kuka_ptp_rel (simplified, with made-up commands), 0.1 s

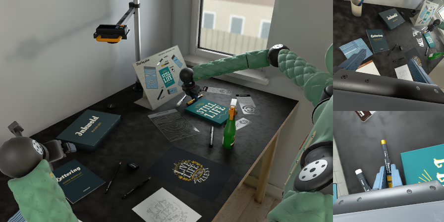R joints 92 61 -110 83 -109 88 128, 812 -647 17, -9 -45 -89, -98 20 0, 14. L joints 42 57 -7 102 -82 87 -9, 773 466 345, 41 -67 -62, -68 -68 28, 110. Torso joints 684. Base. Camera 174 901 882, 41 -76 -50, -88 -48 1

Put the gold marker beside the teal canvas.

R: GRIP(6.9)
